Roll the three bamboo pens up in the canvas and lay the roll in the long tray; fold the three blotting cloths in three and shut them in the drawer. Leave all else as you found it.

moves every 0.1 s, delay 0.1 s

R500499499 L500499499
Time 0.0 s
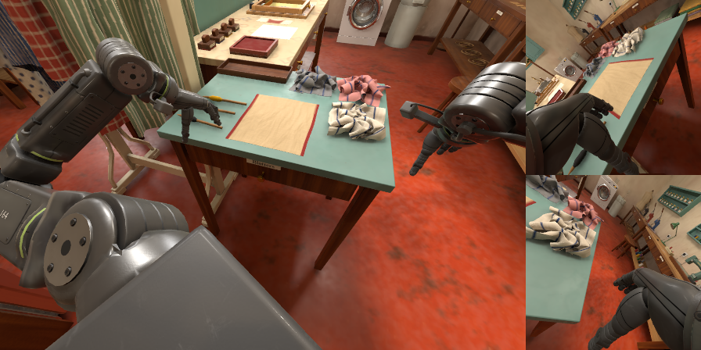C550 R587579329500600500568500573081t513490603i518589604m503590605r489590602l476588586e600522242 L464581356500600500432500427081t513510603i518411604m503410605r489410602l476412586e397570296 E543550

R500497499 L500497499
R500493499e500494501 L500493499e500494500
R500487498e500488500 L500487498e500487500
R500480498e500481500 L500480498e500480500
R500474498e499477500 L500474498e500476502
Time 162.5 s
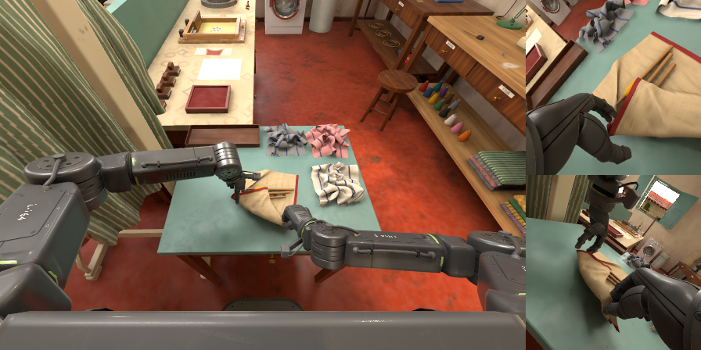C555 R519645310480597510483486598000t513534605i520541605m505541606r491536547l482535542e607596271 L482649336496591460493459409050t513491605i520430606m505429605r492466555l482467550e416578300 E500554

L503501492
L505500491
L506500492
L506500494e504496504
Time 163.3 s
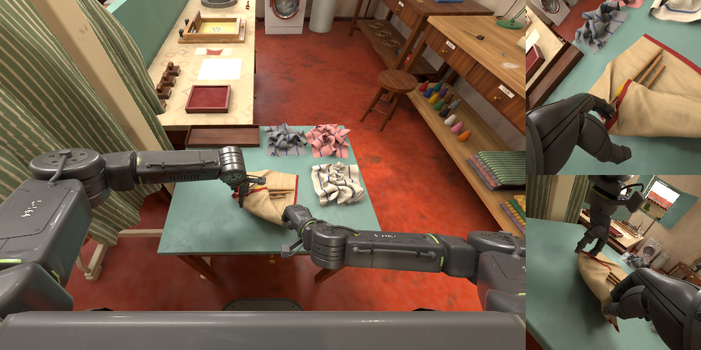C555 R519645310480597510483486598000t513534605i520541605m505541606r491536547l482535542e607596271 L486649333496591460493459409050t513491605i520430606m505429605r492466555l482467550e418577302 E500554

L510499500500500499500
L511498500
L511498500
L511499500
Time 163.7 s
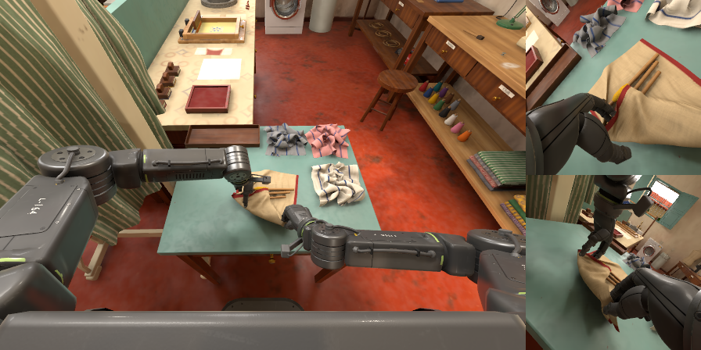C555 R519645310480597510483486598000t513534605i520541605m505541606r491536547l482535542e607595272 L489649333497591459492459409050t513491605i520430606m505429605r492466555l482467550e421576303 E500554

L510499500
L510499500
L510499500e511498505
L510499500e511495506
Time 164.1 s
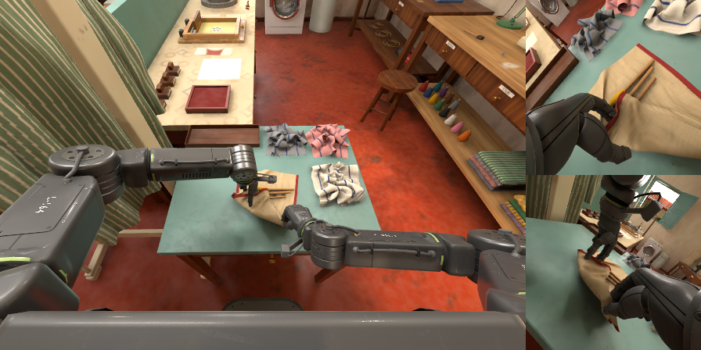C555 R519645310480597510483486598000t513534605i520541605m505541606r491536547l482535542e607595272 L493649333497591459492459409050t513491605i520430606m505429605r492466555l482467550e424577304 E500554

L509499501e511493506
L509499501e512493506
L509500502
L509499502
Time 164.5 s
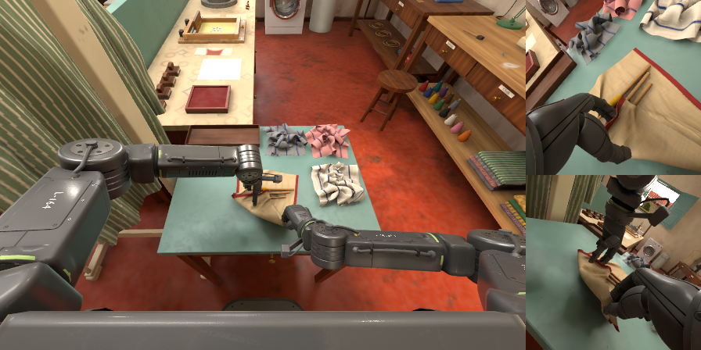C555 R519645310480597510483486598000t513534605i520541605m505541606r491536547l482535542e607595272 L496649334497591459492459409050t513491605i520430606m505429605r492466555l482467550e427575306 E500554

L509500502
L509499501
L508500501
L506499501
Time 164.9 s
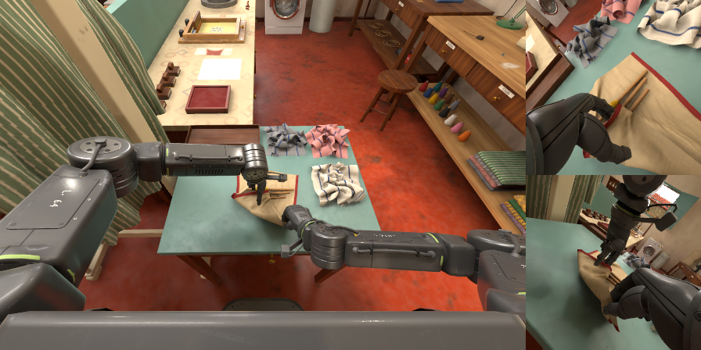C555 R519645309480597510483486598000t513534605i520541605m505541606r491536547l482535542e607596272 L500649335497591459492459409050t513491605i520430606m505429605r492466555l482467550e431575307 E500554

hold
hold
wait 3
L501500499t500499500m500501500
L501500499500501501500t500495500i500502500m500503500r500500499l500500499
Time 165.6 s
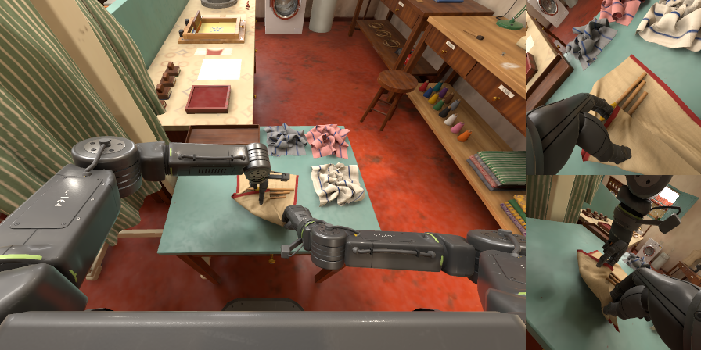C555 R519645309480597510483486598000t513534605i520541605m505541606r491536547l482535542e607596272 L501649335497591459492459409050t513491605i520430606m505429605r492466555l482467550e432575307 E500554

L501500500t500499500m500502500r500500501l501500500
L500500501t500496500i500504500m500505500
L500501502t500496500i500505500m500505500r500500501l500500501
L500501502i500505500m500505500
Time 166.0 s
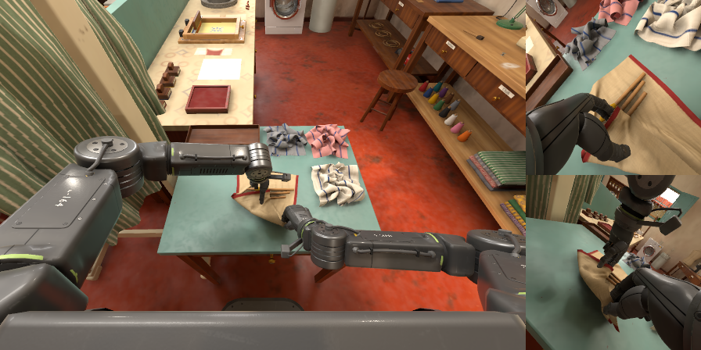C555 R519645309480597510483486598000t513534605i520541605m505541606r491536547l482535542e607596272 L502649335496591459492459409045t513489605i520432606m505432605r492466556l482467550e433575308 E500554

L500501502t500496500i500505500m500505500
L500501503t500495500i500506500m500505500
L500501503i500506500m500505500
L500501503t500495500i500506500m500505500
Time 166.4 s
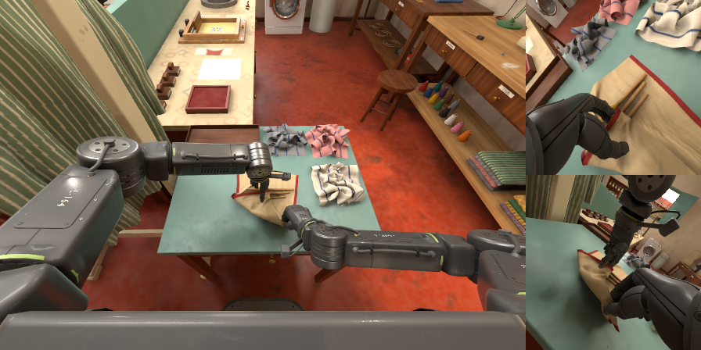C555 R519645309480597510483486598000t513534605i520541605m505541606r491536547l482535542e607596272 L502650337496591459492459409033t513484605i520439606m505438605r492466556l482467550e434576308 E500554

L500500502t500495500m500505500
L500500502t500497499m500502499
L500501502t500492498i500505499m500504499r500500498l501500499
L500501502t500495500i500506500m500505500r500500499l501500500
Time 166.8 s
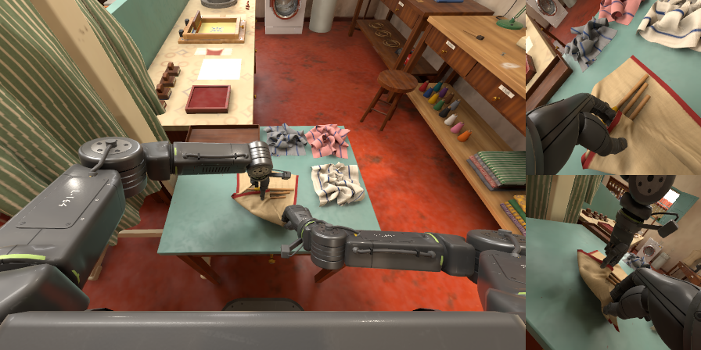C555 R519645309480597510483486598000t513534605i520541605m505541606r491536547l482535542e607596272 L502650338496591459492459409022t513478605i520444606m505444605r492466556l482467550e434576308 E500554

L500501502m500504501
L500501503t500498501i500505500m500504501r500500501
Lt500496500i500506500m500505500
L499501502t500495500i500506500m500506500
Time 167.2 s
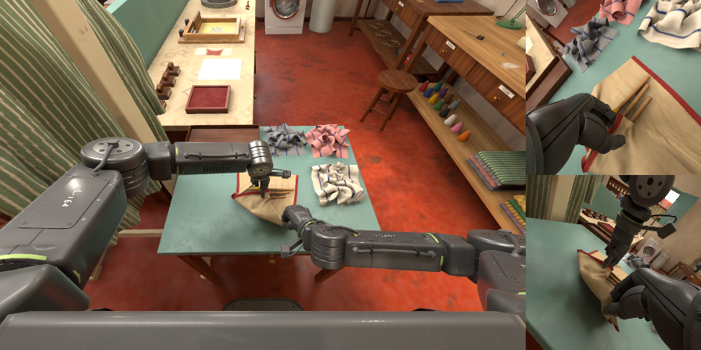C555 R519645309480597510483486598000t513534605i520541605m505541606r491536547l482535542e607596272 L502651339496591459492459409013t513474605i520450606m505448605r492466555l483467550e435576308 E500554

L499500501t500494500i500506500m500506500
Lt500495500i500506499m500506500
Lt500494499i500507498m500506499
Lt500494500m500506500
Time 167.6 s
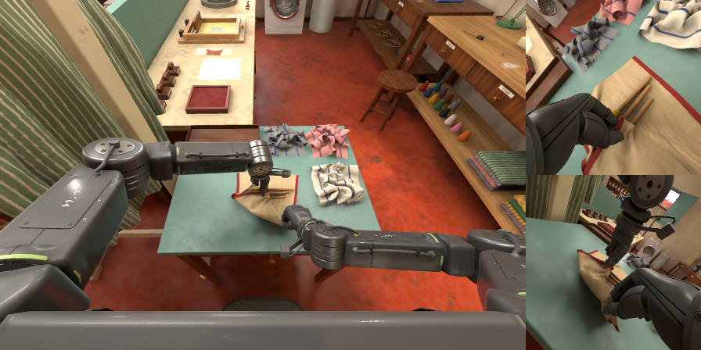C555 R519645309480597510483486598000t513534605i520541605m505541606r491536547l482535542e607596272 L502651340496591459492459409000t513468605i520457606m505455606r492466556l483467550e436576308 E500554

Lm500505500
Lt500492499
Lt501491497i498504498m499505497
Lt501486496i497506498m499508496r500500498l500500498
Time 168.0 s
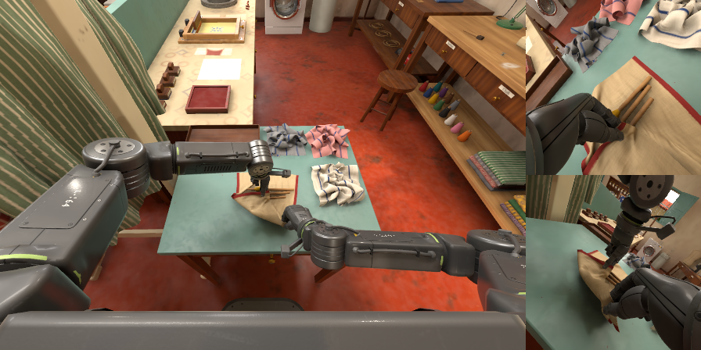C555 R519645309480597510483486598000t513534605i520541605m505541606r491536547l482535542e607596272 L502651340496591459492459409000t512467606i521460605m506458607r492466556l483467550e436576308 E500554

Lt501483494i497507497m499509495
Lr500500497
Ll501500498
Lr500500498
Lr500500498l501500498
L498496497501501499500r500500498l500500498
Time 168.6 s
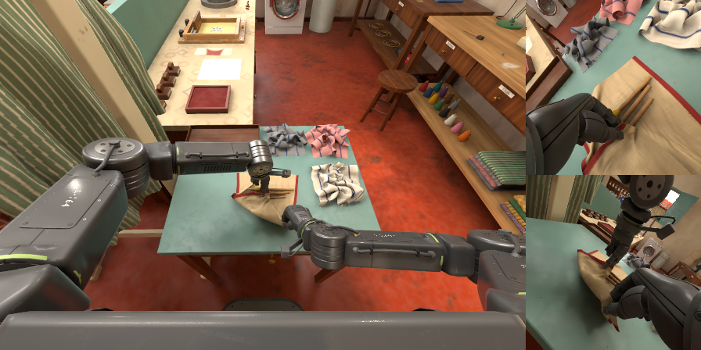C555 R519645309480597510483486598000t513534605i520541605m505541606r491536547l482535542e607596272 L502651340496591459492459409000t513466606i522460605m507459607r492466552l483467547e436576308 E500554

R500500499 L497492496503503499500r500500498l500500498
R501500498 L495488493505505499500r500500498l500500498
L494485492507507499500r500500498
R501500498 L492485490508507498500r500499498l500499499
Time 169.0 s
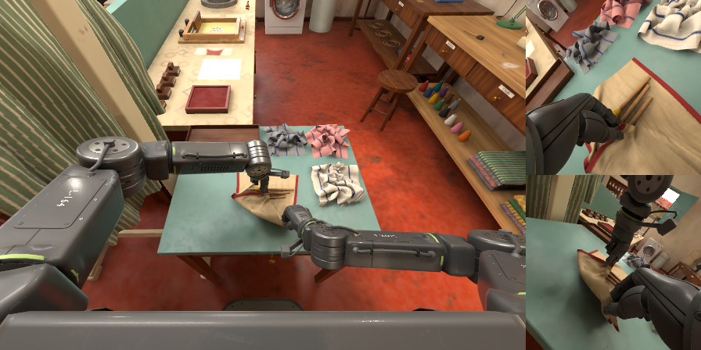C555 R519645309480597510483486598000t513534605i520541605m505541606r491536547l482535542e607595271 L502650339496592461490461409000t513466606i522460605m507459607r492467550l483467545e433575308 E500554

R501500498 L492485490508508498500l500499499
R501500498 L491488490508508498500e483491498
R501500498 L491490490508508499500r499499499l500499499
R501501498 L491493488508508498500
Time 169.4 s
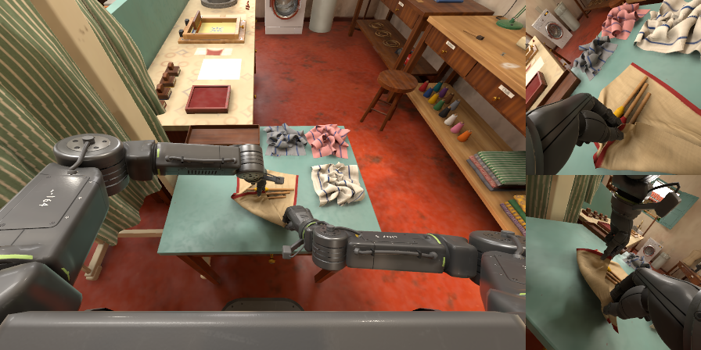C555 R520646309480597510483486598000t513534605i520541605m505541606r491536547l482535542e607595271 L499645337495595471481470406000t513466606i522460605m507459607r492466548l482466544e426573307 E500554

R501501498501500500500 L491495487508508497500
R501501497 L489496487508509496500r500499499
R502501497 L488497486507509496500
R502501497501500500500 L488497485507509496500r500499499
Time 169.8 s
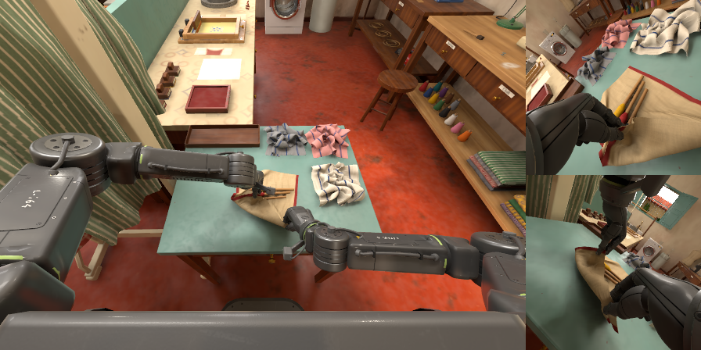C555 R520646309480597511483486597000t513534605i520541605m505541606r491536547l482535542e608595270 L496642333495598482470481406000t513466606i522460605m507459607r491465547l482465543e420571305 E500554

R502501497 L488498485508509496500
R502501497501500500500 L487498485508509497500
R502501497501500500500 L487498484508509497500
R502501498 L487498484508509496500
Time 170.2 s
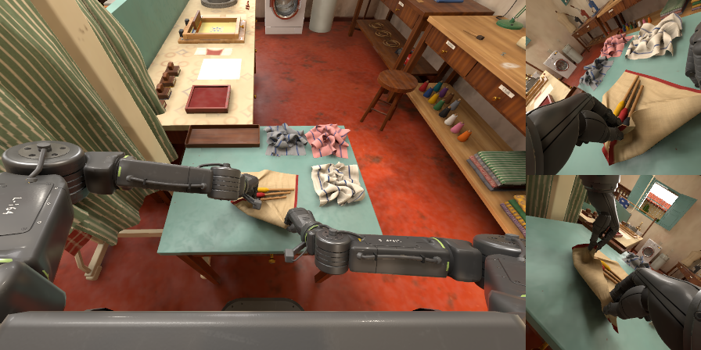C555 R521646308480597512483485597000t513534605i520541605m505541606r491536547l482535542e609595269 L492642328498600492459492409000t513466606i522460605m507459607r491464547l482465543e412572300 E500554

R502502498501500500500 L487499485508509496500
R502502497 L487499485507509496500
R502502497502500500500 L488500485507509496500
R502502497 L489500485507509496500
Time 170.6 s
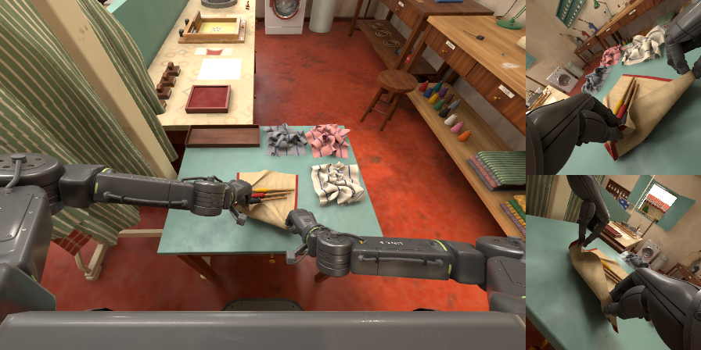C555 R522647308480597513483484597000t513534605i520541605m505541606r491536547l482535542e609595269 L487641324502600501449502414000t513466606i522460605m507459607r491464547l482465543e404572294 E500554

R503502497502500500500 L489501486507508496500
R503502497502500500500 L489501486506508496500
R503502497502500501500 L489503487506507495500e483500482
R502502497502500501500 L489504487505507495500e484501481
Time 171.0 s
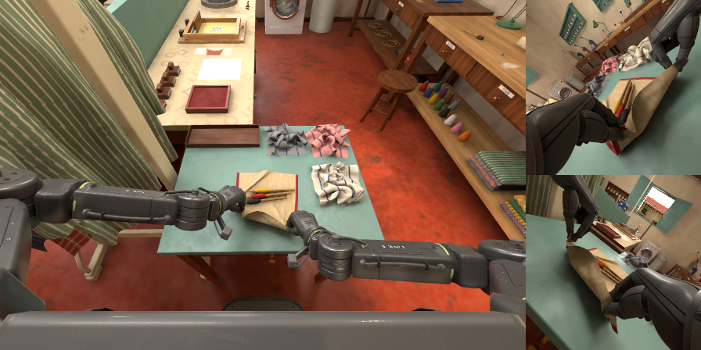C555 R523648307480597514483482597000t513534605i520541605m505541606r491536547l482535542e610595267 L484641320506599508442511419000t512466606i522461605m507459607r491464547l482465543e397573288 E500554

R502503496502500501500 L489506487505507495500e485502480
R502503496503500500500 L490507487505507495500
R502504496 L490508486505507495500
R502503496503500500500 L490509486505507495500
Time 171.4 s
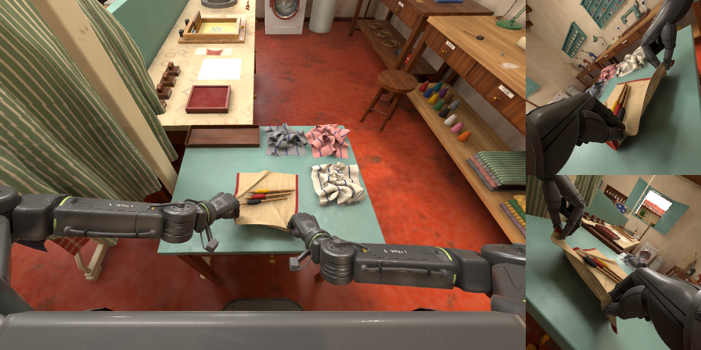C555 R524649306479596517483479596000t513534605i520541605m505541606r491536547l482535542e611595265 L481643316513598514436519425000t512466606i522461605m507459607r491464547l482465543e391574281 E500554

R503503496 L490510487505507495500
R503503496503500501500 L490511488505507495500
R503504497 L491512488505507496500
R502504497502500500500 L492511489505506496500
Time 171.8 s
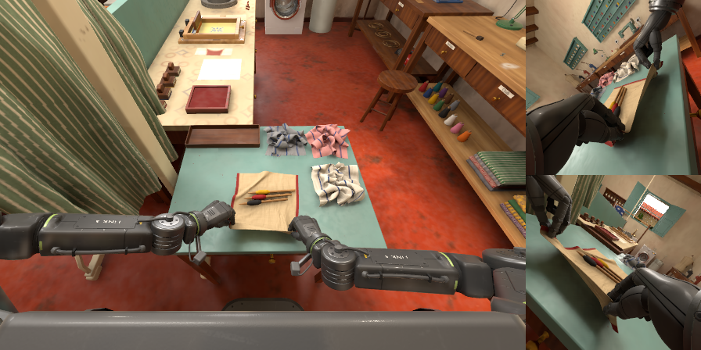C555 R525650305479596520483476596000t513534605i520541605m505541606r491536547l482535542e611596264 L477647311521596519431528433000t513466606i522461605m507459607r491464547l482465543e387577273 E500554

R502502498502500500500 L493509491504504497500
R502501498
L497502497501501499500
hold
